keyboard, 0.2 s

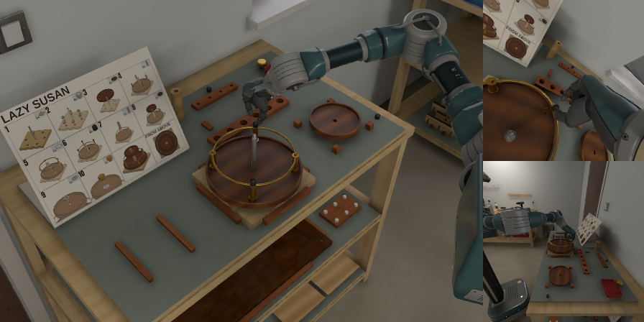R 34 912 1090, 0 100 0, -58 0 82, 11, tips 15 28 124, 15 66 125, 7 44 74, -10 40 66, -22 39 59. Base. Camera 1066, 0 70 71, 100 0 0

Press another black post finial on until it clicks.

> x1 thumb 0 2 0 index 1 -2 0
